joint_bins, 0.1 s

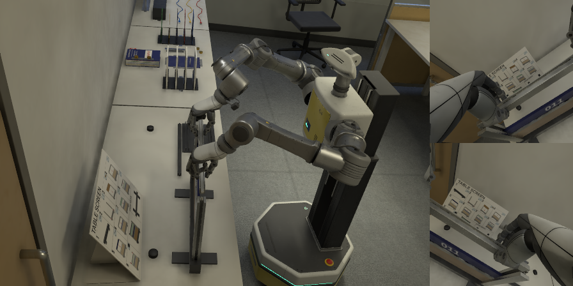R joints 122 13 -84 46 -92 82 -114, 670 196 387, 1 3 -100, 99 -12 1, 13, tips 16 36 134, 26 65 135, 7 65 135, -11 46 60. L joints 104 85 -86 93 98 -64 27, 697 429 388, 0 -4 -100, -99 11 -1, 13, tips 16 -35 134, 26 -64 135, 7 -64 135, -11 -47 60. Torso joints 606. Base. Camera 894 1442 1317, -17 -77 -61, -98 15 9

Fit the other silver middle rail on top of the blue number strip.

127 129 127 131 127 127 130 0 128 128 128 128 128 128 128 128 128 128 128 128 126 129 128 130 127 130 129 0 128 128 128 128 128 128 128 128 128 128 128 128 128 128 128 128
